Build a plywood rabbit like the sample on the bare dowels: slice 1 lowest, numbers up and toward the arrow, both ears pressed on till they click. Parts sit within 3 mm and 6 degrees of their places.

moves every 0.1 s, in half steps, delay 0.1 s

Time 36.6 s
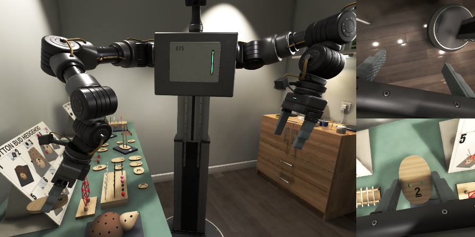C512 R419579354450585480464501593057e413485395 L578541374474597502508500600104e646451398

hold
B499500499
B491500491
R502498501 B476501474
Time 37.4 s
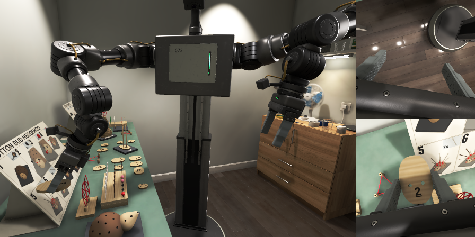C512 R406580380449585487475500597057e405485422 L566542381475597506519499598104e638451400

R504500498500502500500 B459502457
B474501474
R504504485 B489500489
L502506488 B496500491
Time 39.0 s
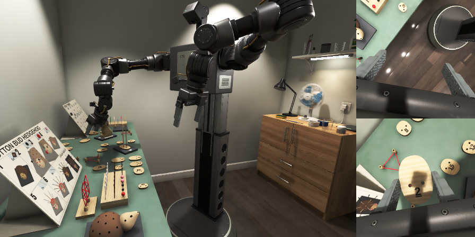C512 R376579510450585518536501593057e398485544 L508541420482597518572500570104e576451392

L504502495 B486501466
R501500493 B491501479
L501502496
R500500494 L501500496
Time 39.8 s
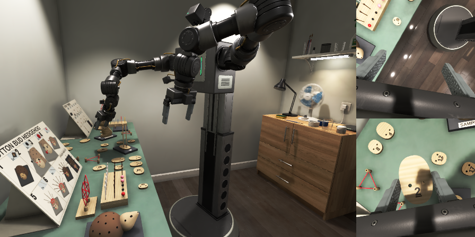C512 R378579532453585524546501589057e404485563 L500541427484597520579500561104e565452394

hold
hold
hold
hold
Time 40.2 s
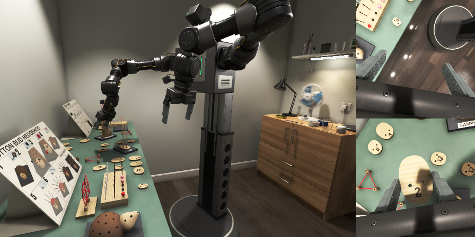C512 R378579532452585524546501589057e404485563 L500541428484597520579500561104e565452394

R503498500 B500500500
R522494495500502500500e504490483
R546486489500506500500e508474465
R576478478501512498500e519460437
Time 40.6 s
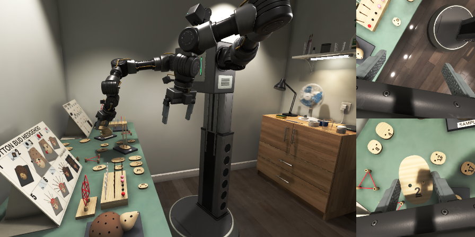C512 R380579532453585524546501589057e405485562 L500541428484597520579500561104e565452393

R597474469501518498500e533454411
R606472464503520500500e544448401
R604474467501520498500e553450403 Le500502500
R585482480501516498500e545458425
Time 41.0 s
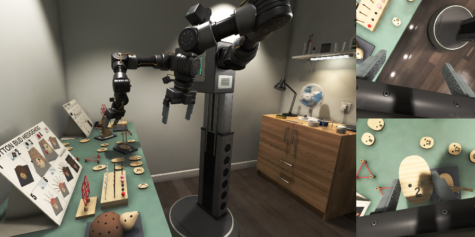C512 R398574526456585529555501583057e411476546 L500541428484597520579500561104e564451393

R562492492501512498500e535476449
R533498499e520488473
hold
hold
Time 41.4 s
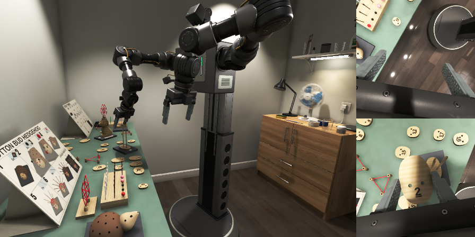C512 R412572523459585533562500578057e418470534 L500542428484597520579500561104e565452393

hold
R504500542499500502500e494482510
R503500581499502502500e481474529
R502502575
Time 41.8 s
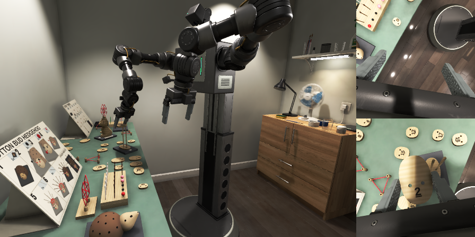C512 R412572526458585533562500578057e418468535 L500541428484597520579500561104e565452393

R501508545500502500500
R500510531
R499508526
R501508517
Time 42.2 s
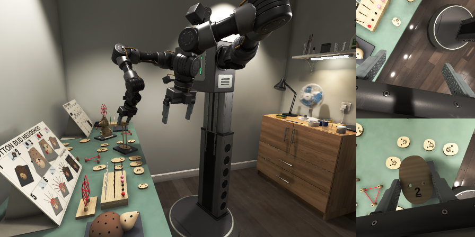C512 R412573538458585533563501577057e414467540 L500541428484597520579500561104e564451393

R501510508
R500514503
R500526500
R500556500
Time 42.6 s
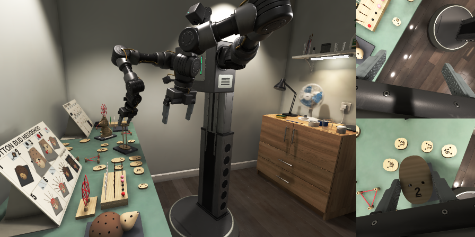C512 R413575540458585533563501577057e414469541 L500541428484597520579500561104e564451393

R501586498
R501598498
R501600498
R501602498e512598510
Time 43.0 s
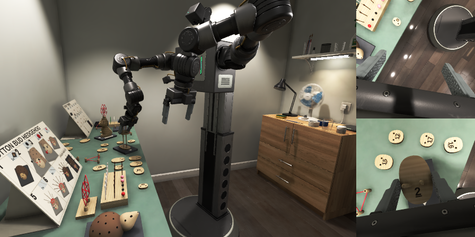C512 R412591540459584534564500577057e415483540 L500541428484597520579500561104e564451393

R501596498e511602525
R503572500e508578525
R500540500e507538511
R501516498
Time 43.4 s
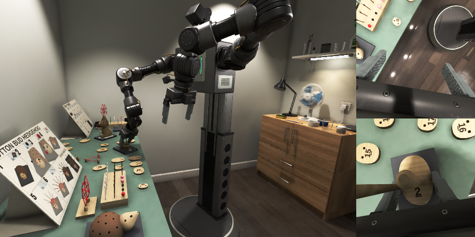C512 R412610540458584534563501577057e418503543 L500541428484597520579500561104e565452393

hold
hold
hold
R502502501498500499515
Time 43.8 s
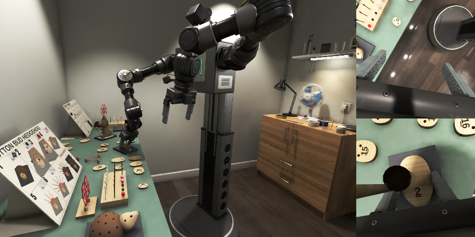C512 R412612540458584533563501577057e418504543 L500541428484597520579500561104e565452393

hold
R500500500
hold
R500492500
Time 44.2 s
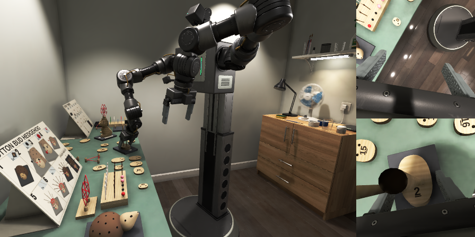C512 R413613540459585533563501577072e418504543 L500541428484597520579500561104e565452393

R500466500498494499500
R500434497497482495500
R502404494493462486500
R505384494491446479500
